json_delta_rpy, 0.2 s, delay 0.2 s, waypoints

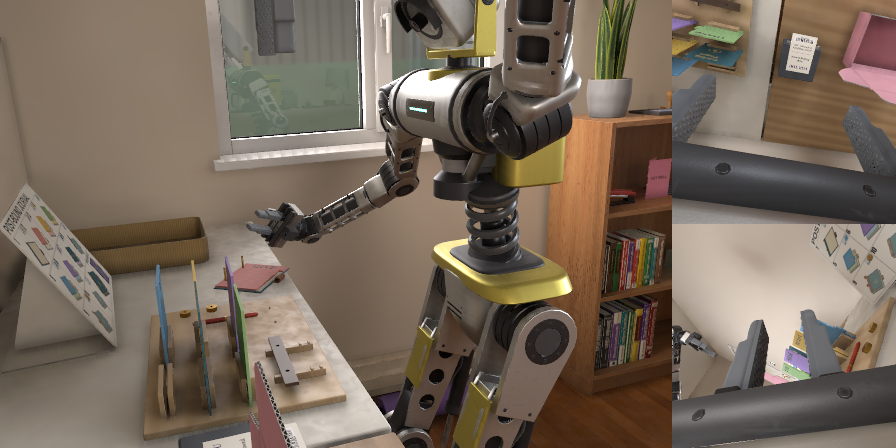R 353 -436 142, 74 57 35, 55 -22 -80, 30. L 391 265 527, 0 0 -100, 0 100 0, 110. Base. Camera 494 909 504, -24 -93 -27, -97 26 -4

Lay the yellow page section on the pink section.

{"right": {"position": {"x": 53.4, "y": 93.4, "z": 36.9}, "rotation": {"roll": -18.0, "pitch": -15.1, "yaw": 14.4}}, "left": {"position": {"x": 0.6, "y": -0.5, "z": -0.1}}}
